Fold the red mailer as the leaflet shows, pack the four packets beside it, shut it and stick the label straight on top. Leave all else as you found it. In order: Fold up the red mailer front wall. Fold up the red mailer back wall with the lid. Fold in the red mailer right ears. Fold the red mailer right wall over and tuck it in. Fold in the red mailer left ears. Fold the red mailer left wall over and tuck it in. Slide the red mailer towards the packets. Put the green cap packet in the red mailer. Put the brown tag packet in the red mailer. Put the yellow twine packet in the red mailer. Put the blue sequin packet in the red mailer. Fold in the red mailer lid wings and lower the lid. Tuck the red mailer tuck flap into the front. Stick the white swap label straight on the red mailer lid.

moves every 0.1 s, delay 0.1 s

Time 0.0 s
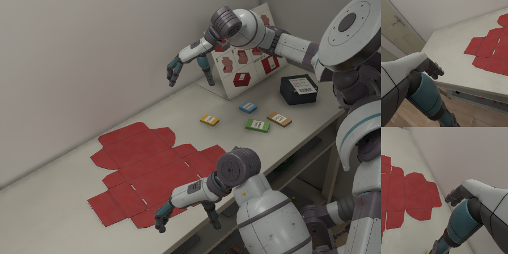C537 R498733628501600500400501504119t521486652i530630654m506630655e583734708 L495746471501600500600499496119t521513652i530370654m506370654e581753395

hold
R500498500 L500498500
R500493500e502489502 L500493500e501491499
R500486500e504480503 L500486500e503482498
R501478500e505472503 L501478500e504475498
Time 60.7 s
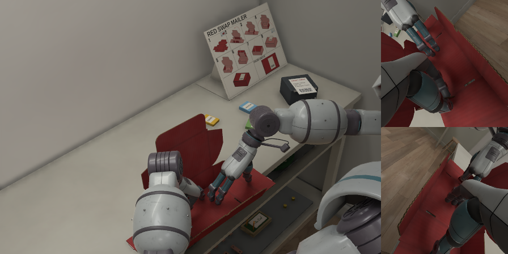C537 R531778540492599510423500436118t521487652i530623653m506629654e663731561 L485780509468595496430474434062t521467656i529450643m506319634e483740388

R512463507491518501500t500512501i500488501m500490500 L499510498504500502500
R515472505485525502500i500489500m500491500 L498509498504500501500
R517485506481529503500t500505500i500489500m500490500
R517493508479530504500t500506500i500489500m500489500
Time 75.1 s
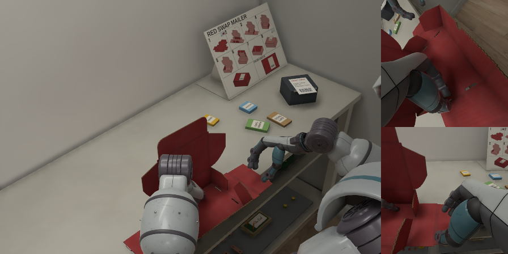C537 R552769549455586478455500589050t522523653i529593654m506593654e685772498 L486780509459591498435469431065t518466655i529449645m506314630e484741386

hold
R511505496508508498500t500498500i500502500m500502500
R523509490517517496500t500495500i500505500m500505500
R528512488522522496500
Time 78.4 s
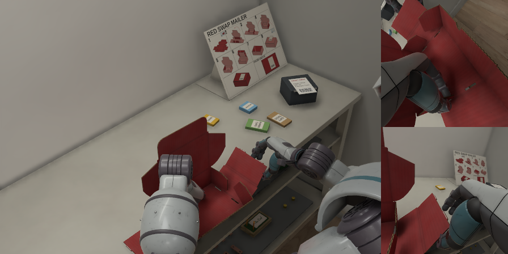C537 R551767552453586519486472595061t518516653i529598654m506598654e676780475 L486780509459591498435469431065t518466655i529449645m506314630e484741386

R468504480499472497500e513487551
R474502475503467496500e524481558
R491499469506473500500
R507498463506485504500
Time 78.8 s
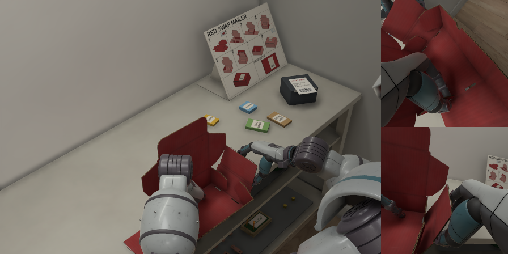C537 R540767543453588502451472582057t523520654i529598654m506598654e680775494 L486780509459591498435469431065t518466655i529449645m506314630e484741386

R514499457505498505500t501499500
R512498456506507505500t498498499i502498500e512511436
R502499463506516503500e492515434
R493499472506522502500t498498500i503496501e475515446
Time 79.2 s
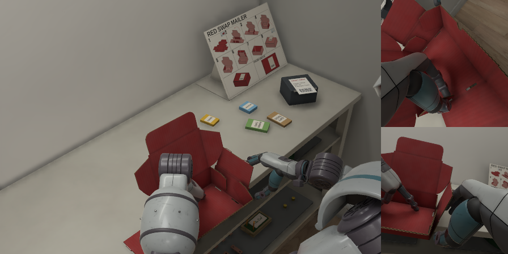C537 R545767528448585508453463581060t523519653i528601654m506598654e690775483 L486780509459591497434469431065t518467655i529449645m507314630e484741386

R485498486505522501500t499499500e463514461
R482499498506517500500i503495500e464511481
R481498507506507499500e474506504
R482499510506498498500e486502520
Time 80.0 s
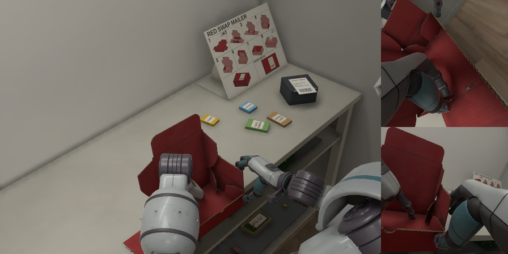C537 R535765529455584529467454582061t521515653i529595654m506598654e673780476 L485780509459591497435468431065t518467655i529449645m504315631e484741387

R486508500500487484500t501504500i504503501
R487510500499490484500t500505500
R488512500498494484500t500506500i505501501
R490514501497497484500t499505500i504499501m500499500
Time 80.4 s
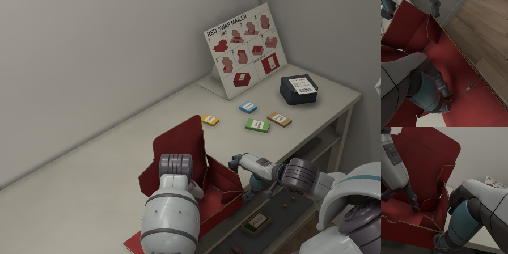C537 R533766530471592525448463577065t523514653i527601654m506598654e665779491 L485780509458591497435468431064t518467655i529449645m504315631e484741386

R497514501500487487500t499508500i503495501m500498500e499496518
R504513501504471491500t500513499i503490500m500496499e531492515
R506514504505466495500t500518498i504486499m500495499e544487521
R499513507504471497500e536483532
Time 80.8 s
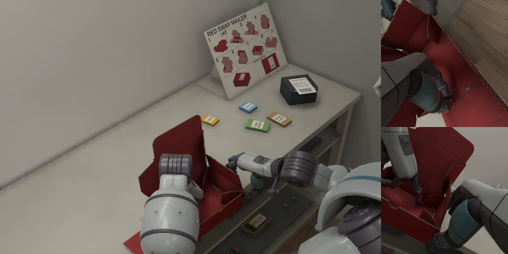C537 R535767531475593525430465562058t522522653i525606654m506595654e667777495 L485780509459591497435468431065t518467655i529449645m504315631e484741386

R489512508503486497500t499492501i503492500m500504501
R481512508501502496500i504493501
R482513504499508495500i504497501
R487515503i505502502
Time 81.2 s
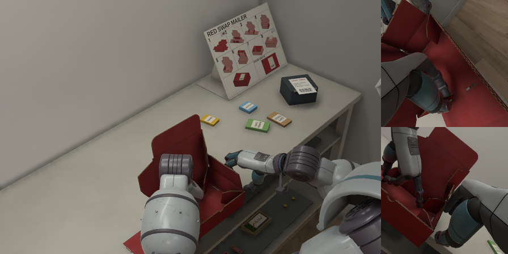C537 R533766535471591528425460553054t521520653i525591653m506598655e673775499 L485780509458591497435468430064t517467655i529449645m503315631e484741386

Ri505507503
Ri506510503
Ri506513503
R495516503495500497500i507515503
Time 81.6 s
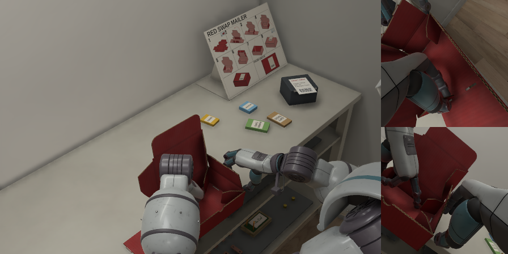C537 R532766536472591529427460555055t521518654i527588653m506598655e670776497 L485780509458591497435468430065t517467655i529448645m503315631e484741386

R504512513488505502500i508517503
R514508525480511506500i509518503
R525505536475515511500i507515501
R533497540475517513500i505505500
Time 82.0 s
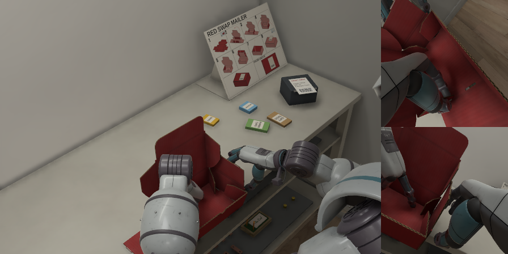C537 R536767541467593516436466568063t521518654i535604656m506598655e672777494 L485780509459591497435469430065t518467655i529449645m503315631e484741386

R537496537479514511500i499500499e520498493
R534493534486510506500i494493499e519494505
R532488531493505501500i493492499
R527480526498500496500i495493499
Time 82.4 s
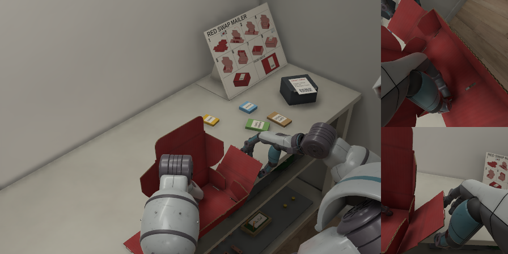C537 R550764554455589498453478585063t521517654i534603655m506598655e679776491 L485780509458591497435468430065t518467655i529449645m503315631e484741386

R517469517503497492500
R503461508506495490500
R488461496508494490500
R475468486510493491500
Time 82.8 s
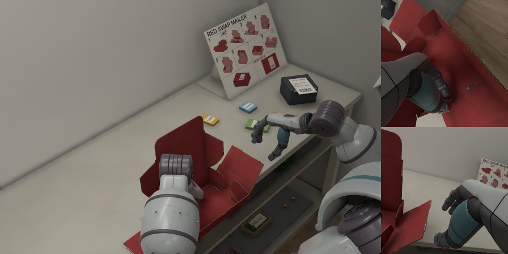C537 R556751560464593501447479582060t521517654i530598654m506598655e681771505 L485780509458591497435468430065t518467655i529449645m503315631e484741386

R463478476512491492500
R461487474512492493500
R474495483507495496500
hold
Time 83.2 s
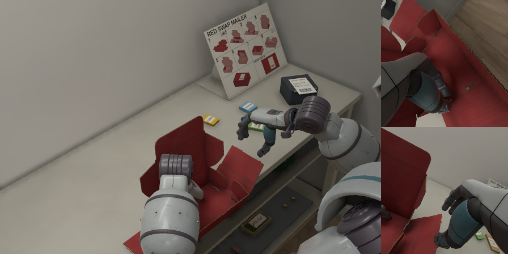C537 R543743551474596513437473572060t521517654i530598654m506598655e666769518 L485780509458591497435469430065t518467655i529449645m503315631e484741386

hold
R500502502
hold
R499502501500500500500
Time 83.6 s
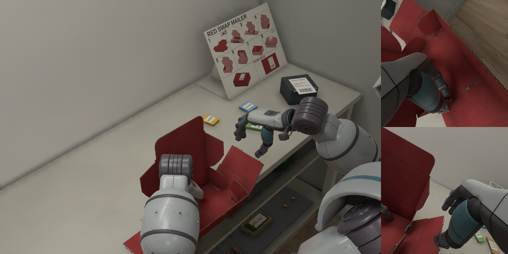C537 R542743551474596513436473572060t521517654i530598654m506598655e664769518 L485780509458591498435469430065t518467655i529449645m503315631e484741386

R497503502498502501500
R490509502490508505500
R483515502482514508500
R480519501478517509500e469517467
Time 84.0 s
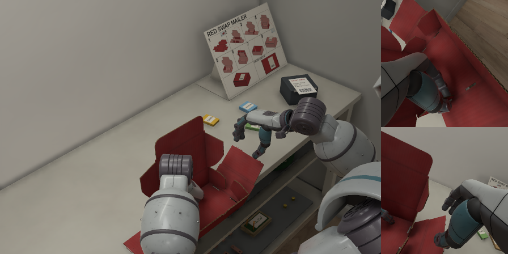C537 R540744550470595507442477578060t521517654i530598654m506598655e661770516 L485780509458591498435469430065t518467655i529449645m503315631e484741386

R480518501478518509500
R479520499480517509500
R476520499485516508500e480507479
R471521499491514505500e487502494
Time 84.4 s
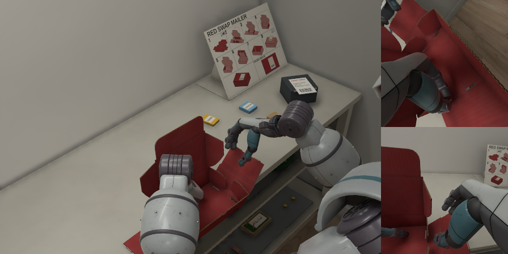C537 R530752549456589487467498595060t521517654i530598654m506598655e647777500 L485780509458591498435469430065t518467655i529449645m503315631e484741386

R468519503497512504500e492497509
R467518510499508505500e493496511
R472515518499503506500e497496509
R484511524497495510500e511498507
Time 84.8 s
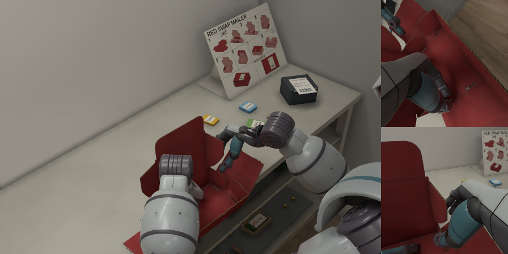C537 R518758551450586489479500598060t521517654i530598654m506598655e644776503 L485780509458591498435469430065t518467655i529449645m503315631e484741386

R495507526496489515500e527497510
R501506527494483517500e537494518
R498504526493479518500e535488527
R493503526493477516500
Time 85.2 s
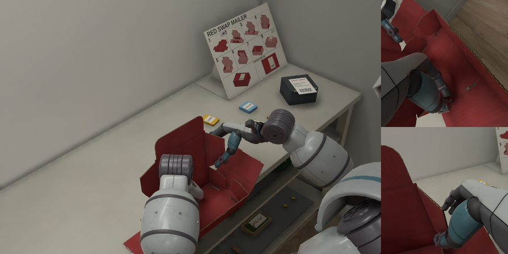C537 R515760560438574474462501593061t521517654i530598654m506598655e651775507 L485780509458591498435468430065t518467655i529449645m503315631e484741386

R488503525493476514500
R483502524494477510500t500502499
R479501523495479507500
R475500520497480504500t500504499
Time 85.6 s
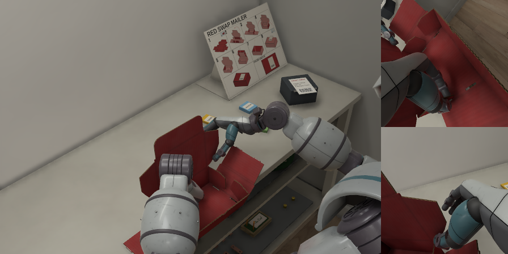C537 R510761567440560448435501576062t521515653i530598654m506598655e657766524 L485780509458591497435468431065t518467655i529449645m503315631e484741386

R481499513499485502500
R505496501501498500500t500504500
R530493490504510497500t501504500
R544483490509515492500
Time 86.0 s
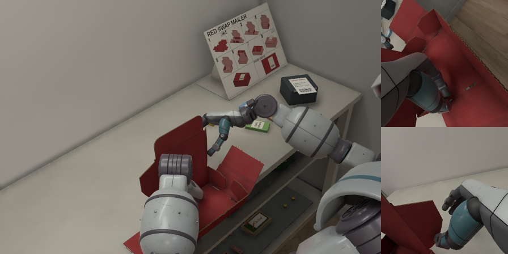C537 R507760570446559440426501567059t521518653i530598654m506598655e651760533 L485780509459591497435469431065t518467655i529449645m503315631e484741386

R538478495510512490500t500500501
R521485501507507493500t500498501
hold
Rt500499500
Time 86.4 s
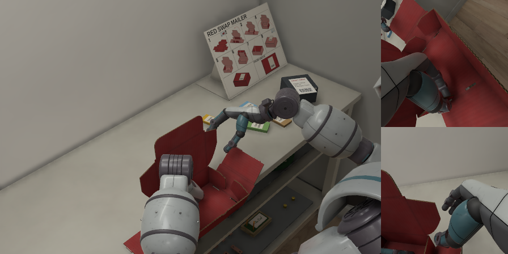C537 R520754568444570455437499578059t521518654i530598654m506598655e666760531 L485780509458591498435469430065t518467655i529449645m503315631e484741386

R499501502500499499500
hold
hold
R499502501
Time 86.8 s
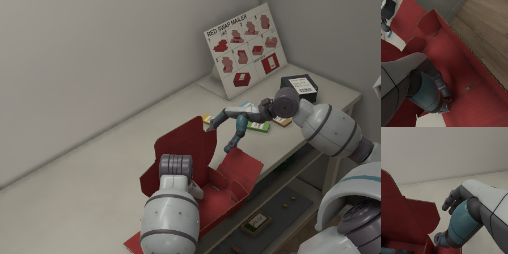C537 R520754568446571455436500577060t521518653i530598654m506598655e665760532 L485780509458591498435469430065t518467655i529449645m503315631e484741386

hold
hold
R498502501
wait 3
R516497504502502497500
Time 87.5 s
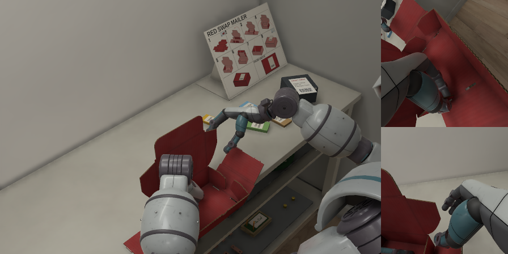C537 R520754568446571455436500577060t521518653i530598654m506598655e665760532 L485780509458591498435469430065t518467655i529449645m503315631e484741386

R533493507505504493500
R544491508507506491500
R543495505508506491500
R541502498509507492500
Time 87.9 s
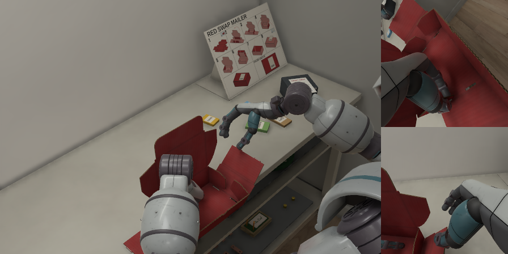C537 R533751570449578464441499581060t521518653i530598654m506598655e674757533 L485780509458591498435469430065t518467655i529449645m503315631e484741386

R540509490511508493500
R538514484512509494500
R534518482513509495500
R520524481513509497500
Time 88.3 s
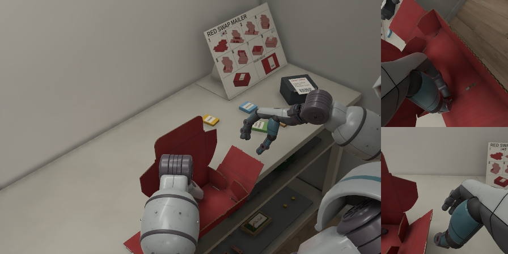C537 R551756565454587485452489587060t521518653i530598654m506598655e692757524 L485780509458591498435469430065t518467655i529449645m503315631e484741386

R506529479511509499500
R491528475508509500500
R481522473506509501500
R474515472504508502500
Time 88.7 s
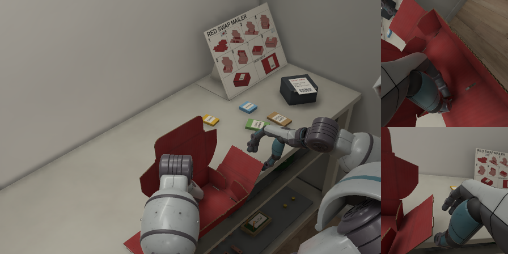C537 R551764558453588501462479590060t521518653i530598654m506598655e693764511 L485780509458591498435469430065t518467655i529449645m503315631e484741386

R471511471503505502500
R471506471503490500500
R474502472505475498500e508484537
R490499473506475499500e525479535
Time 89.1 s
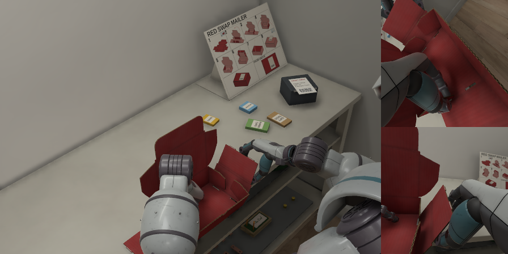C537 R540767546452588504459473587060t521518653i530598654m506598655e682773499 L485780509458591497435469430065t518467655i529449645m503314630e484741386

R504499470506485503500
R511499464506497506500
R510500464507507506500e512516442
R502500470507517505500e492522437
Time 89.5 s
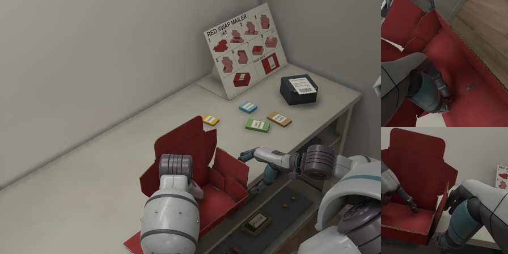C537 R541766533448585504447464576060t521518653i530598654m506598655e691769502 L485780509458591498435469430064t518467655i529449645m503315631e484741386

R494500477506523504500e474522447
R486499487506520501500e464519465
R482499496505512498500e464513483
R479500507504503495500e469507507
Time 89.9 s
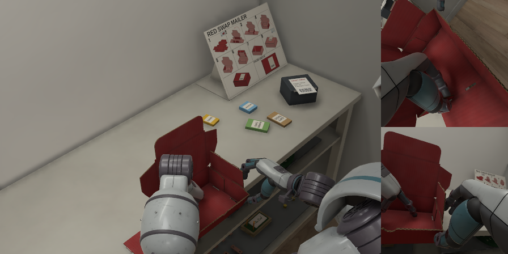C537 R539766526449582526469455584060t521518653i530598654m506598655e684777481 L485780509458591498435469430065t518467655i529449645m503315631e484741386

R478502513503495492500i500500501
R480504513502489489500
R484505507501486486500
R489508504500488484500
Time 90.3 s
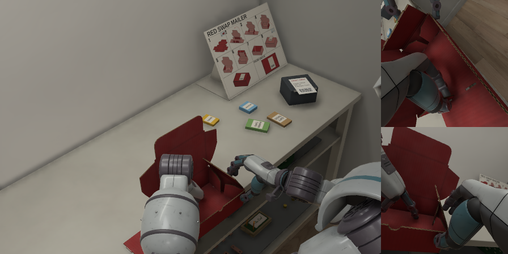C537 R532765529456586526459455579064t521514653i529600655m506598655e674778488 L485780509458591498435468430065t518467655i529449645m503315631e484741386

R490510503500491484500t501504500i501498500
R492510505499496484500t501505500
R495510506499500485500t501506500
R502510506501492488500i501499499e497495515
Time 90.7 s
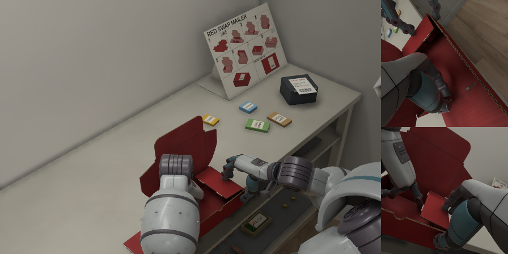C537 R531767529472593523443465574063t521515653i529598655m505598654e666776500 L485780509458591497436468430065t518467655i529449645m503315631e484741386

R510511506504476492500t501506499e530491512
R511511510505469496500t500504499e545486517
R505510513505473499500i501497500e539482527
R494509515503488499500m500497500
